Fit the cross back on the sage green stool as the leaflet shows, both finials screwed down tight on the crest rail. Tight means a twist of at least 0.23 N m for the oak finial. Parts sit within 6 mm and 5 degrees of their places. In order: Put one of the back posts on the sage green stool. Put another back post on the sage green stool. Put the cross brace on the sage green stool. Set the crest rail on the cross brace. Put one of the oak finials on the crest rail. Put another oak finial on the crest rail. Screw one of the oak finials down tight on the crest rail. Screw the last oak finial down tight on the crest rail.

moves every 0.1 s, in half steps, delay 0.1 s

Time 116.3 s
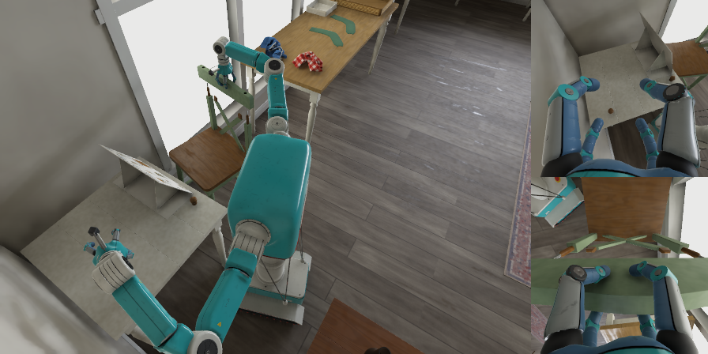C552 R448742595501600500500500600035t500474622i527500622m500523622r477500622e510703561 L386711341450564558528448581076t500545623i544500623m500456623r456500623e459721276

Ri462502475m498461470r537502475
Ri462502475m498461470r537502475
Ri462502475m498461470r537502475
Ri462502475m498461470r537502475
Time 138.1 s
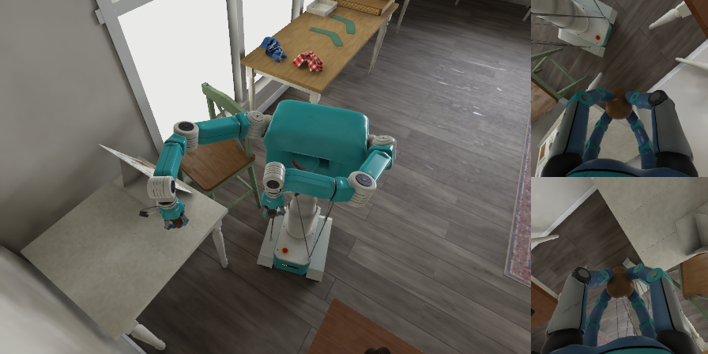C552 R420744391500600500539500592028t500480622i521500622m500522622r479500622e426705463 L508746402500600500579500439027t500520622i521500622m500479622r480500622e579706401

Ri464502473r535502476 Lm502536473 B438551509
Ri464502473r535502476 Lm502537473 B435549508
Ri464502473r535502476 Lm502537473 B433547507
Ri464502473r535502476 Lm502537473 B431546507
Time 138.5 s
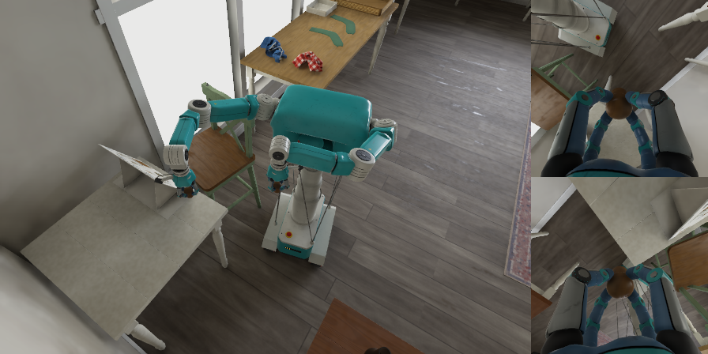C552 R426744426500600500543500590028t500480622i521500622m500522622r479500622e434705497 L514745433500600500577500436027t500520622i521500622m500479622r480500622e585706428

Ri464502473r535502476 Lm502536473 B430544507
Ri464502473r535502476 L500496503m502536473r535500474 B431542507
Ri464502473r535502476 Lm502537473 B432540506
Ri464502473r535502476 Lm502537473 B433538506
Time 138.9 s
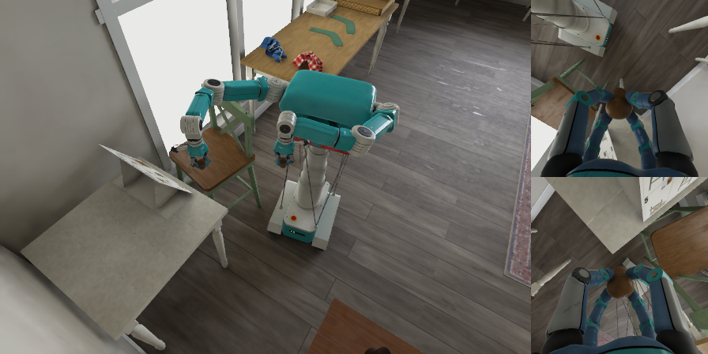C552 R433744463500600500547500588028t500480622i521500622m500522622r479500622e445705533 L522745466500600500574500432027t500520622i521500622m500479622r480500622e592706458

R501496503i464502473m499463472r535502476 Lm502537473 B435537507
Ri464502473m499463472r535503476 Lm502536473 B438535508
Ri464502473m499463472r535503476 Lm502536473 B442533509
Ri464502473m499463472r535503476 Lm502537473 B446532509
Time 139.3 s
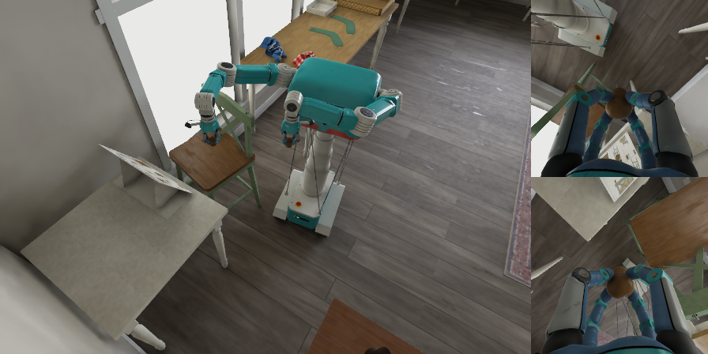C552 R441743496500600500551500586028t500480622i521500622m500522622r479500622e456705565 L530745495500600500571500429027t500520622i521500622m500479622r480500622e600706484

Ri464502473m499463472r535503476 Lm502537473 B450530510
R501496503i464502473m499463472r535503476 Lm502537473 B455529511
Ri464502473m499463472r535503476 Lm502536473 B460528512
Ri464503473m499463472r535503476 Lm502536473 B466527513
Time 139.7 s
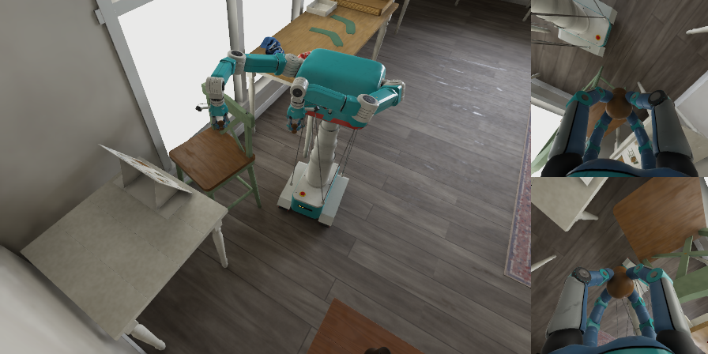C552 R447743518500600500553500585028t500480622i521500622m500522622r479500622e463705584 L536745515500600500569500427027t500520622i521500622m500479622r480500622e605706499

Ri464503473m499463472r535503476 Lm502537473 B473526515
Ri464503473m499463472r535503476 Lm502537473 B480525516
Ri464503473m499463472r535503476 Lm502537473 B487525518
Ri464503473m499463472r535503476 Lm502536473 B494524519
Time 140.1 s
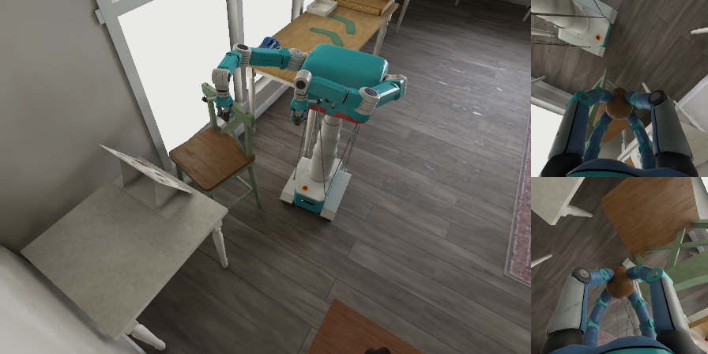C552 R452743533500600500555500584028t500480622i521500622m500522622r479500622e470705601 L540745528500600500567500426027t500520622i521500622m500479622r480500622e610706513

Ri464503473m499463472r535503476 Lm502536473 B500524519
Ri464503473m499463472r535503476 Lm502537473 B504525509
Rt500525484i464503473m499463472r535503476 Lm502537473 B508525489
R499496506i464503473m499463472r535503476 L499496506m502537473 B510526468
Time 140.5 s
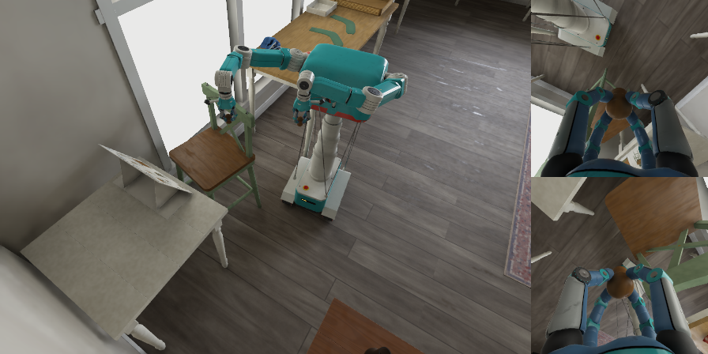C552 R454744527500600500552500586028t500480622i521500622m500522622r479500622e470705597 L543745525500600500570500428027t500520622i521500622m500479622r480500622e613706514

R499496506i464503473m499462472r535503476 L499496506m502536473 B512525447
R498496508i464503473m499463472r535503476 L499496506500502500500m502536473 B515524435
R499498502i464503473m499463472r535503476 L498498499m502536473 B517522424
Ri464503473m499463472r535503476 L498500499m502537473 B518521410
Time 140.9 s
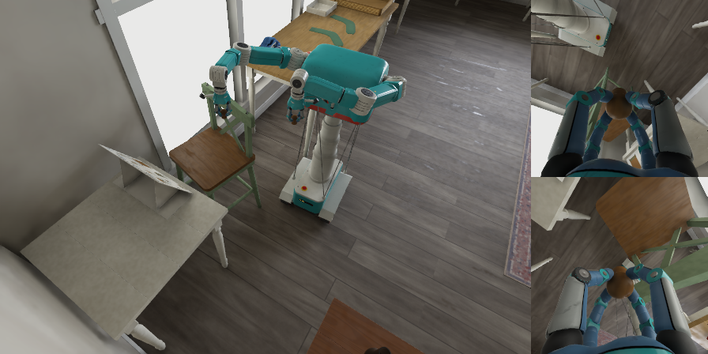C552 R445743541500600500561500579028t500480622i521500622m500522622r479500622e468705607 L533745528500600500560500420027t500520622i521500622m500479622r480500622e600706509

R498496505i464503473m499462471r535503476 Lm502537473 B519518402
Ri464503473m499462471r535503476 Lm502537473 B520515400
Ri464503473m499462471r535503476 Lm502536473 B520512398
Ri464503473m499462471r535503476 L498498499m502536473 B520509395
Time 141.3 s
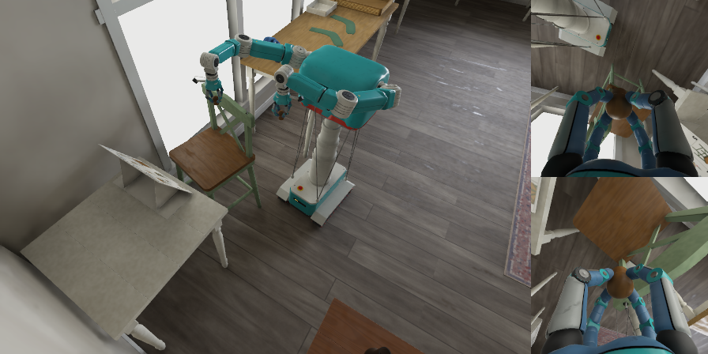C552 R432743571500600500577500564028t500480622i521500622m500522622r479500622e470705631 L515745539500600500541500409027t500520622i521500622m500479622r480500622e577706505

R501496506500502500500i464503473m499462471r535503476 Lm502536473 B519506399
Ri464503473m499462471r535503476 Lm502537473 B518502409
R502496498i464503473m499462471r535503476 L502496498m502537473 B518498419
Ri464503473m499462471r535503476 Lm502537473 B517496430
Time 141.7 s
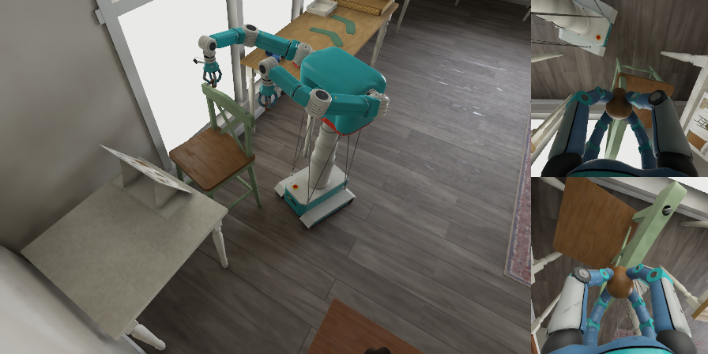C552 R428743610500600500591500540028t500480622i521500622m500522622r479500622e480705657 L500745558500600500516500401027t500520622i521500622m500479622r480500622e550706508

R498498500i464503473m499462471r535503476 Lm502536473 B515493442
Ri464503473m499462471r535503476 L502496500m502536473 B512491456
R502496498i464503473m499462471r535503476 Lm502536473 B510488471
R501496496500498500500i464503473m499462471r535503476 Lm502537473 B508486482
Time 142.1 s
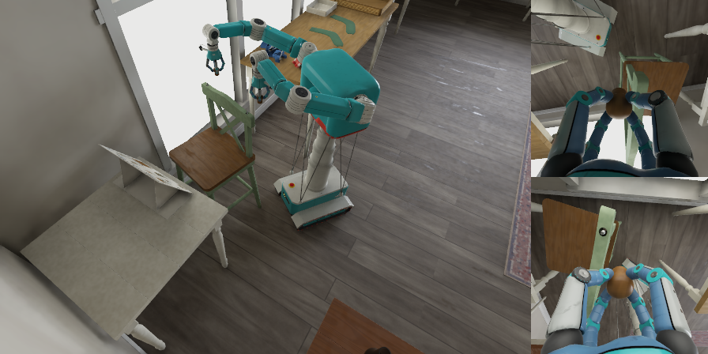C552 R429744633500600500597500525028t500480622i521500622m500522622r479500622e488705670 L492745570500600500500500400027t500520622i521500622m500479622r480500622e536706512

Ri464503473m499462471r535503476 Lm502537473 B505485493
R503494497i464503473m499462471r535503476 L506496499m502536473 B503485499
Ri464503473m499462471r535503476 Lm502536473
Ri464503473m499462471r535503476 Lm502536473
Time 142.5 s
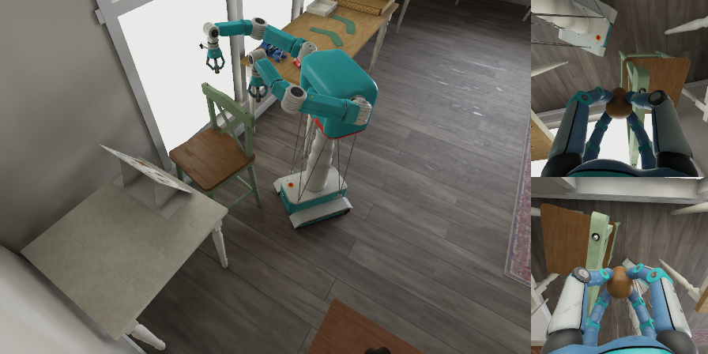C552 R429743635500600500597500524028t500480622i521500622m500522622r479500622e489705672 L491745571500600500498500400027t500520622i521500622m500479622r480500622e531706513

Ri464503473m499462471r535503476 Lm502537473
Ri464503473m499462471r535503476 Lm502537473
Ri464503473m499462471r535503476 L502496500m502536473
Ri464503473m499462471r535503476 Lm502536473
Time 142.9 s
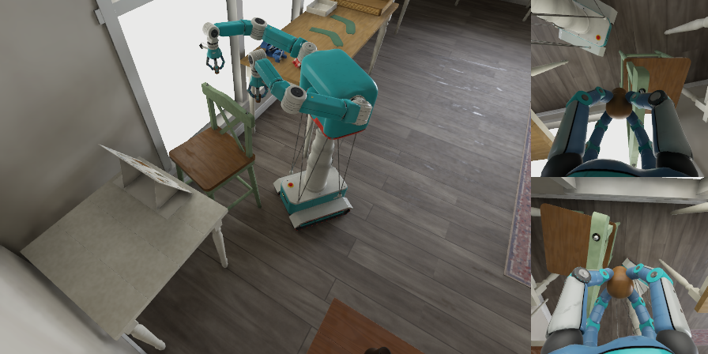C552 R429743635500600500597500524028t500480622i521500622m500522622r479500622e489705672 L490745571500600500498500400027t500520622i521500622m500479622r480500622e531706513

Ri464503473m499462471r535503476 Lm503536473
Ri464503473m499462471r535503476 Lm503537473
Ri464503473m499462471r535503476 Lm503537473
Ri464503473m499462471r535503476 Lm503536473 B501500500
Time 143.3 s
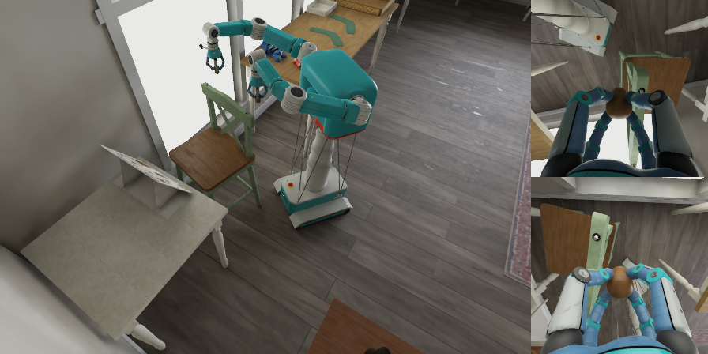C552 R429743635500600500597500524028t500480622i521500622m500522622r479500622e489705672 L490745571500600500498500400027t500520622i521500622m500479622r480500622e531706513

Ri464503473m499462471r535503476 Lm503536473 B510500500
Ri464503473m499462471r535503476 Lm503536473 B525500500
Ri464503473m499462471r535503476 Lm503537473 B535500506
Ri464503473m499462471r535503476 Lm503537473 B535501511
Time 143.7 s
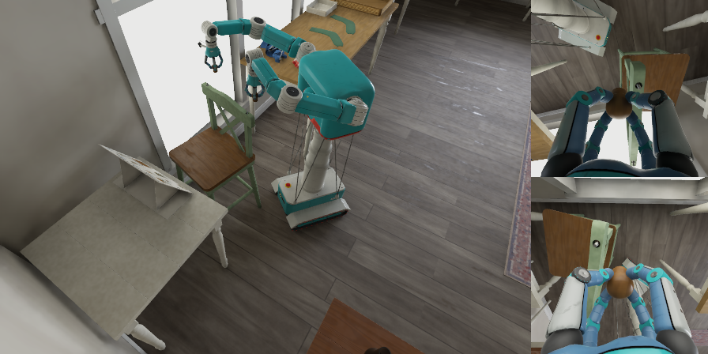C552 R424743637500600500598500522028t500480622i521500622m500522622r479500622e486705673 L484745571500600500496500400027t500520622i521500622m500479622r480500622e525706512

Ri464503473m499462471r535503476 Lm503536473 B526501511
Ri464503473m499462471r535503476 Lm503536473
Ri464503473m499462471r535503476 Lm503536473
Ri464503473m499462471r535503476 Lm503537473
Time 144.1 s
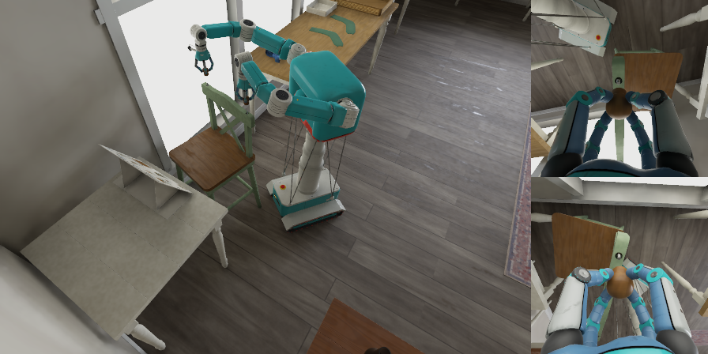C552 R414743630500600500597500524028t500480622i521500622m500522622r479500622e474705668 L476745566500600500498500400027t500520622i521500622m500479622r480500622e516706508

Ri464503473m499462471r535503476 Lm503537473
Ri464503473m499462471r535503476 Lm503537473
Ri464503473m499462471r535503476 Lm503536473
Ri464503473m499462471r535503476 Lm503536473
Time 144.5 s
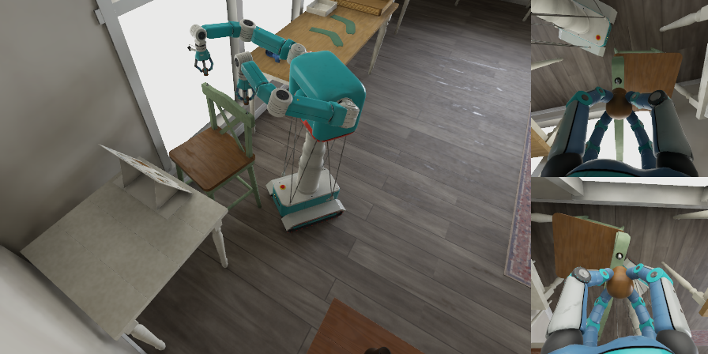C552 R414743630500600500597500524028t500480622i521500622m500522622r479500622e474705667 L475745566501600500498500400027t500520622i521500622m500479622r480500622e516706508

Ri464503473m499462471r535503476 Lm503537473
Ri464503473m499462471r535503476 Lm503537473
Ri464503473m499462471r535503476 Lm503537473
R502500501i464503473m499462471r535503476 L502500501i464500473m503536473 B500500500
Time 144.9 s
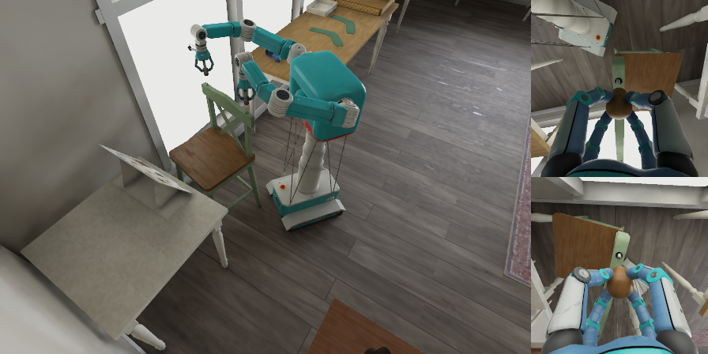C552 R414744630500600500597500524028t500480622i521500622m500522622r479500622e474705667 L475745566501600500498500400027t500520622i521500622m500479622r480500622e516706508

R500514502i464503473m499462471r535503476 L502512501m503536473
R499528502i464503473m499462471r535503476 L502524501m503537473
R497532503499500502500i464503473m499462471r535503476 L502526501m503537473
R497530503t500525485i464503473m499462471r535503476 L503524503m503537473
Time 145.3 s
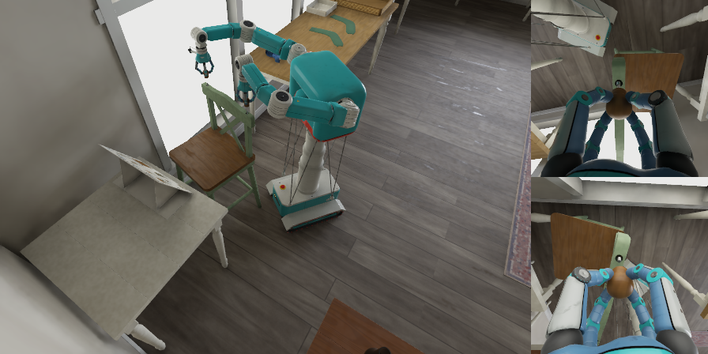C552 R413749630500600500597500524028t500480622i521500622m500522622r479500622e474708669 L475750566501600500498500400027t500520622i521500622m500479622r480500622e516709507

R499530502i464503473m499462471r535503476 L503526503m503537473
R500528502i464503473m499462471r535503476 L500526502m503537473
R500518500i464503473m499462471r535503476 L500516502m503537473
R500508502i464503473m499462470r535503475 L502508501m503537473
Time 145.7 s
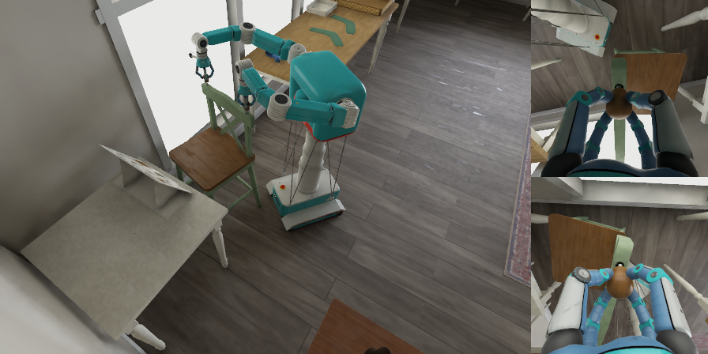C552 R412756630499600500597501524028t500480622i521500622m500522622r479500622e473710669 L475756566500600500498500400027t500520622i521500622m500479622r480500622e515712507

R502506501i464503473m499462470r535503475 L504504499m503537473
R502506501i464503473m499462470r535503475 L502506500m503537473
R502506500i464503473m499462471r535503476 L500506500m503537473
R502504500i464503473m499462471r535503476 L502506501m503537473
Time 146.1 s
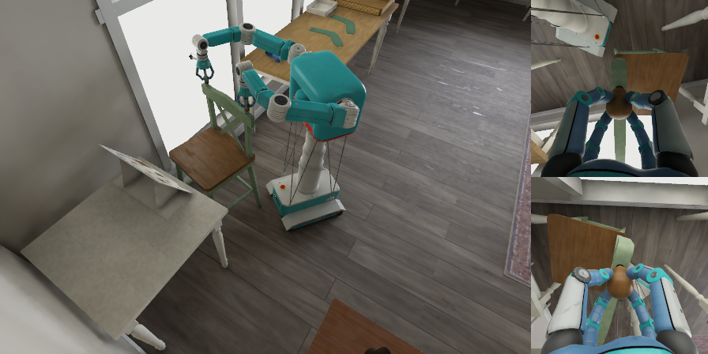C552 R412758631499600500597501524028t500480622i521500622m500522622r479500622e473711670 L475758566501600500498500400027t500520622i521500622m500479622r480500622e515713506

R502504501i464503473m499462471r535503476 L502504501m503537473
R502506501i464503473m499462470r535503475 L502504500m503537473
R502508501i464503473m499462470r535503475 L502504500m503537473
R502506500i464503473m499462470r535503475 L502504500m503537473
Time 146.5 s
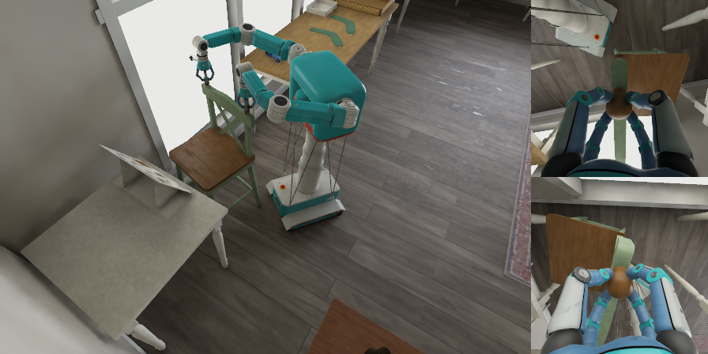C552 R412760631499600500597501524028t500480622i521500622m500522622r479500622e473712670 L475759566501600500498500400027t500520622i521500622m500479622r480500622e515714506

R502504500i464503473m499462471r535503476 L502506501m503537473
R502504500i464503473m499462471r535503476 Lm503537473
R502504501i464503473m499462470r535503475 Lm503537473
Ri464503473m499462470r535503475 L500498500m503537473
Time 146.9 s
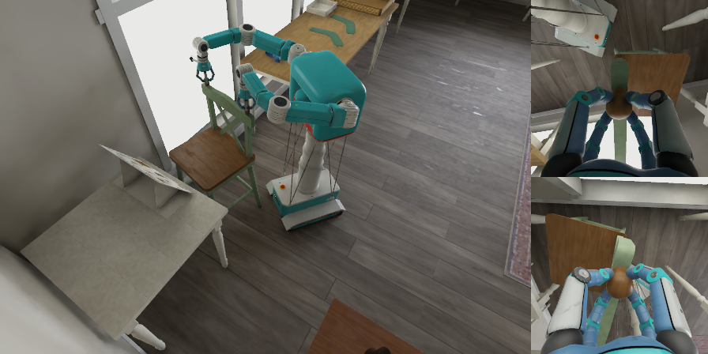C552 R412760630499600500597501524028t500480622i521500622m500522622r479500622e473713670 L476760566500600500498500400027t500520622i521500622m500479622r480500622e515714506

Ri464503473m499462471r535503475 L500500500m503537473
R500502500i464503474m499463472r535503476 L500500502m503537473
Ri464503474m499463472r535503476 L502498501m503537473
Ri464503473m499462471r535503475 Lm503537473
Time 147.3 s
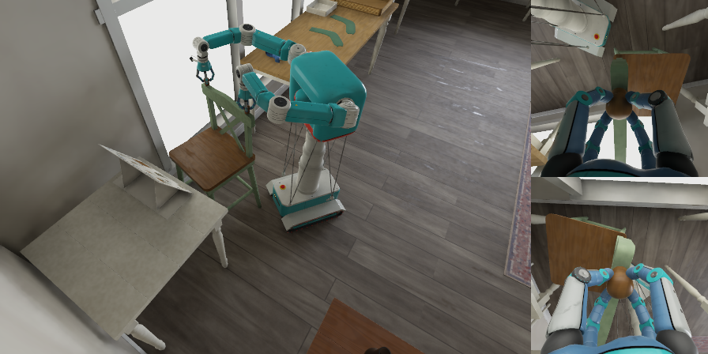C552 R412760630499600500597501524028t500480622i521500622m500522622r479500622e473713670 L476761566500600500498500400027t500520622i521500622m500479622r480500622e515715506

Ri464503473m499462471r535503475 Lm503537473
Ri464503473m499462471r535503475 L500498500500500498500m503537473
Ri464503473m499463471r535503475 Lm503537472
Ri464503473m499463471r535503475 Lm503537473
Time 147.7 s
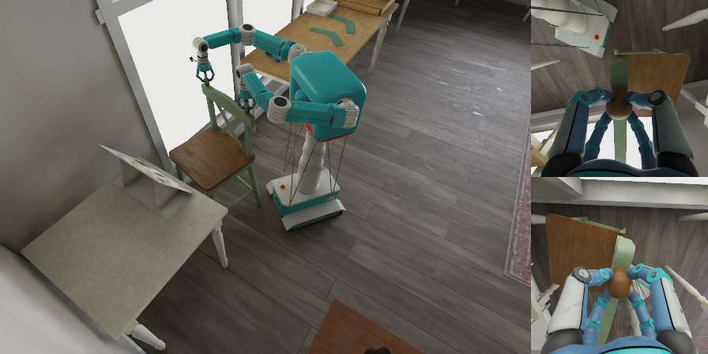C552 R412760630499600500597501524028t500480622i521500622m500522622r479500622e473713670 L475761566501600500498500400027t500520622i521500622m500479622r480500622e515715506

R502502501500512500500i464503473m499463471r535503475 L502498500500512500500m503537473
R502502501500546500500i464503473m499463471r535503475 L500498500500546500500m503537473r535500475
R500500502500578500500i464503474m499463472r535503476 L500500500500576500500m503537473
R500500502500590498500i464503473m499463471r535503475 L502500500500588500500m503537473
